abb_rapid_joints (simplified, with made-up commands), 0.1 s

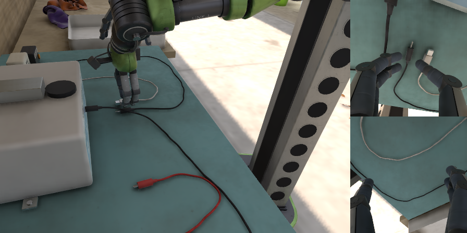R joints -25 32 51 24 -114 39, 532 39 137, 3 2 -100, 98 -17 2, 126, tips 0 -75 146, 12 74 147, -12 74 147. L joints 15 4 77 40 -74 95, 497 261 50, 0 0 -100, 49 -87 0, 24, tips 0 21 145, 12 -20 147, -12 -20 147. Torso joints 845. Base. Camera 378 843 412, -2 -81 -58, -100 -2 6
T_ROB_R: MoveAbsJ [-25.4,32.1,51.3,24.2,-113.8,38.5], v10, fine, tool0;
T_ROB_R: g_MoveTo 126.1;
T_ROB_R: Set_thumb [0.0,-74.9,145.6];
T_ROB_R: Set_index [11.5,73.6,146.7];
T_ROB_R: Set_middle [-11.5,73.6,146.7];
T_ROB_L: MoveAbsJ [15.0,3.8,77.2,40.4,-74.1,95.3], v10, fine, tool0;
T_ROB_L: g_MoveTo 23.7;
T_ROB_L: Set_thumb [0.0,21.1,145.1];
T_ROB_L: Set_index [11.5,-19.9,146.6];
T_ROB_L: Set_middle [-11.5,-19.7,147.0];
Set_torso [845.0];
Set_base [0.0,0.0,0.0];

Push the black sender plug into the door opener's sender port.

T_ROB_R: MoveAbsJ [-25.4,31.9,51.6,24.3,-113.9,38.6], v20, fine, tool0;
T_ROB_L: MoveAbsJ [14.9,3.8,76.2,40.7,-73.1,94.7], v60, fine, tool0;
T_ROB_L: g_MoveTo 23.9;
T_ROB_L: Set_index [11.5,-20.0,146.5];
T_ROB_L: Set_middle [-11.5,-19.8,147.0];
Set_base [0.1,0.0,0.0];
